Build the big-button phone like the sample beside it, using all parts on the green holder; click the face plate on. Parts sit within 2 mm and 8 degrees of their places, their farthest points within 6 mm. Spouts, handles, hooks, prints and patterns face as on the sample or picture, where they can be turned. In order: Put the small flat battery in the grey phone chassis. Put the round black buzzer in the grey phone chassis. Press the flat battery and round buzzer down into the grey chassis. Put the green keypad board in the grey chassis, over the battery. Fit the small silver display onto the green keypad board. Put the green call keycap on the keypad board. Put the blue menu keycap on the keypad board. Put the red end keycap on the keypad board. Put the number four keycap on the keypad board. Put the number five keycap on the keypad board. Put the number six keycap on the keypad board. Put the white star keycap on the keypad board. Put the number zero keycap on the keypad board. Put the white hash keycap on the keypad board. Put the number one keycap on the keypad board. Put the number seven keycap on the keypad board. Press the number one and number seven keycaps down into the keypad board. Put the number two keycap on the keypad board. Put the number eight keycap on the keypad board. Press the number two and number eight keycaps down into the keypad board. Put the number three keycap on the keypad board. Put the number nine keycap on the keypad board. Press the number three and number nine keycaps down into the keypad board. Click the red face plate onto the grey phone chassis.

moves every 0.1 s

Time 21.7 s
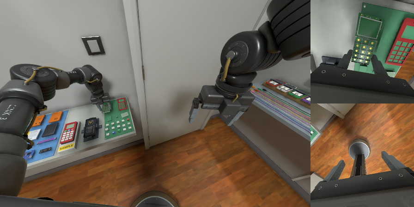C544 R545572301500600500600500493110e606491286 L407641379500600500596500529057e394548323

L488491445500498500500
L488493444499498499500
L489495443499498499500
L489496444499498500500e460495464
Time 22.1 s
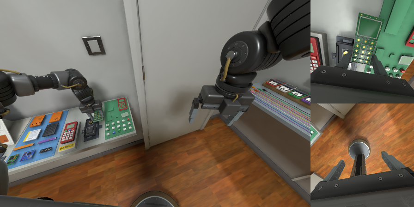C544 R545572301500600500600500493110e606491287 L403638357500600501595500531057e373544309

L490497445499497500500e465498465
L491499454e472499470
L493502466499498500500
L496504481
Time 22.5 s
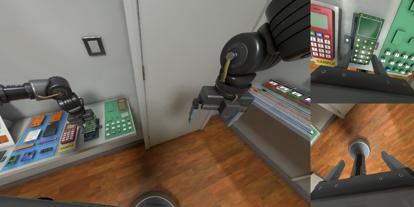C544 R545572301500600500600500493110e606492287 L399638338500600501594500534057e362544297

L499507492
L500506499
L500503501
L500501500
